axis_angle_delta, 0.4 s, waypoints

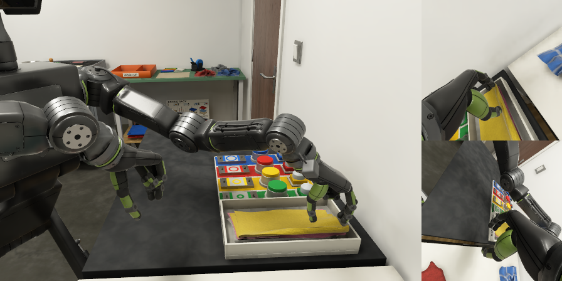R 429 19 165, 25 7 -96, -26 97 0, 50, tips 15 15 124, 24 79 126, 6 79 125, -10 40 66, -22 39 59. L 713 285 80, 1 1 -100, -81 -59 -1, 50, tips 14 -15 125, 24 -80 126, 7 -80 125, -10 -40 66, -21 -39 59. Base. Camera 809 -310 494, -52 76 -38, 83 56 -2

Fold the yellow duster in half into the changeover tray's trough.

right position: 0.0 0.0 0.0; gripper: 5.0; index: 0.0 0.0 0.0; middle: 0.0 0.0 0.0; ring: 0.0 0.0 0.0; little: 0.1 0.1 0.0
left position: 0.0 0.0 -0.4; rotation: 0.52 0.25 -0.82 1.0; gripper: 5.0; thumb: 0.0 0.0 0.0; index: 0.0 0.0 0.0; middle: 0.0 0.0 0.0; ring: 0.0 0.0 -0.1; little: 0.0 0.0 0.0
base: 0.0 0.0 0.0
